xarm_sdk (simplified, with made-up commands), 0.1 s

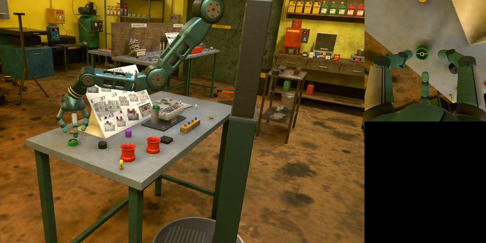R 551 244 64, -1 0 -100, -99 -12 1, 63, tips 0 -40 153, 34 20 153, -34 20 153. Base. Camera -100 1228 545, 19 -92 -35, -97 -22 7
arm.set_servo_cartesian([551.5, 244.5, 64.2, 179.5, -0.2, -83.2])
arm.set_gripper_position(360)
arm.move_thumb(0.0, -39.7, 152.7)
arm.move_index(34.4, 19.9, 152.8)
arm.move_middle(-34.0, 19.6, 152.7)
base.move(0.0, 0.0, 0.0)

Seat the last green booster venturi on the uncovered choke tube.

arm.set_servo_cartesian([553.8, 248.4, 47.1, 179.8, -0.2, -82.4])
arm.set_gripper_position(359)
arm.move_thumb(0.0, -39.1, 152.6)
arm.move_index(34.0, 19.4, 152.7)
arm.move_middle(-33.6, 19.2, 152.7)
